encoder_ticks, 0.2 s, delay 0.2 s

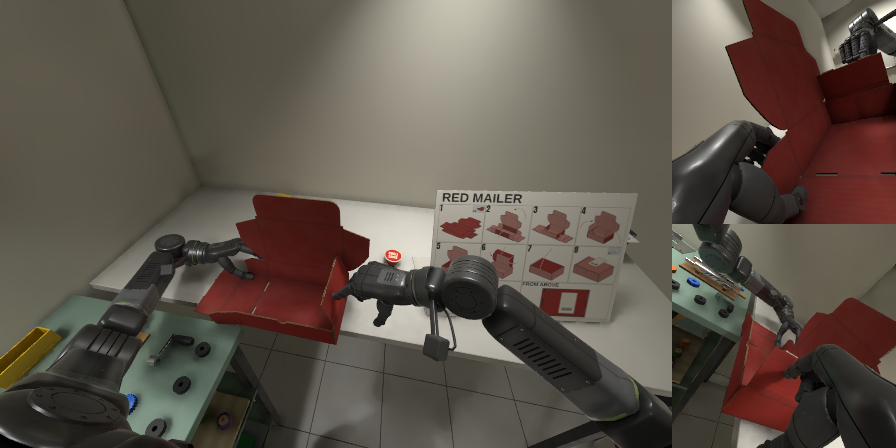R joints 55 22 -62 111 72 -55 -14, 361 108 938, 2 34 -94, 6 94 34, 57, tips 15 -4 124, 15 92 127, 6 44 74, -10 40 66, -21 39 59. L joints 18 47 4 55 123 -90 -77, 426 419 845, 12 -70 -70, -57 53 -63, 45, tips 23 -26 123, 21 -85 126, 4 -86 125, -12 -86 122, -28 -89 109. Torso joints 290. Base. Head 22 38. Camera 90 34 1391, 71 30 -64, 38 -93 -1
2672,2299,1338,3310,2869,1424,1893,57,15,-4,124,15,92,127,6,44,74,-10,40,66,-21,39,59,2249,2587,2097,2672,3449,1021,1176,45,23,-26,123,21,-85,126,4,-86,125,-12,-86,122,-28,-89,109,290,0,0,2048,2300,2479

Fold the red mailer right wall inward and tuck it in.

2673,2297,1337,3308,2867,1423,1894,63,15,-5,124,15,103,122,6,44,74,-10,40,66,-21,39,60,2250,2580,2094,2662,3444,1021,1164,62,15,-8,125,21,-84,126,4,-86,125,-12,-87,122,-28,-89,109,290,0,0,2048,2300,2478
